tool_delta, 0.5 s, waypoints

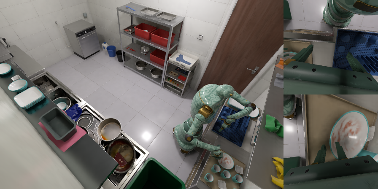R 865 1640 452, 39 91 -13, 86 -41 -29, 32. L 959 1489 749, 0 100 0, 72 0 69, 110. Base. Camera 2499, 1 76 65, 100 -1 0

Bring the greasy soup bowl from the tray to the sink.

R500500506501499500468 L500500500
